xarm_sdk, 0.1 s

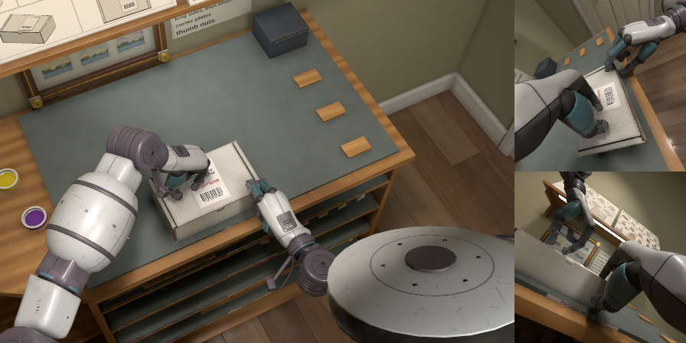R 615 -41 884, 80 1 -60, 60 0 80, 23, tips 21 28 153, 22 89 155, 9 54 93. L 686 98 920, -2 9 -100, -18 98 9, 12, tips 21 -35 154, 23 -79 154, 8 -54 93. Base. Camera -50 345 2261, 45 -26 -85, -46 -89 3
right.set_servo_cartesian([614.8, -41.4, 883.8, 127.0, -0.3, 90.6])
right.set_gripper_position(166)
right.move_thumb(21.3, 27.8, 153.4)
right.move_index(22.1, 88.9, 154.7)
right.move_middle(8.5, 54.2, 92.7)
left.set_servo_cartesian([685.5, 97.9, 920.0, 174.6, 0.0, -169.5])
left.set_gripper_position(83)
left.move_thumb(21.1, -34.6, 153.7)
left.move_index(23.4, -79.0, 154.0)
left.move_middle(8.4, -54.3, 93.1)
base.move(0.0, 0.0, 0.0)

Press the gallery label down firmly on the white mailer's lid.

right.set_servo_cartesian([617.4, -41.4, 876.6, 128.1, -0.2, 90.6])
right.set_gripper_position(59)
right.move_thumb(21.5, 28.0, 153.5)
right.move_index(23.1, 80.9, 153.7)
right.move_middle(8.5, 54.2, 92.8)
left.set_servo_cartesian([710.6, 98.6, 917.0, 174.4, 0.1, -169.4])
left.set_gripper_position(90)
left.move_thumb(21.0, -34.7, 153.2)
left.move_index(22.3, -81.3, 155.1)
left.move_middle(8.3, -53.7, 92.6)
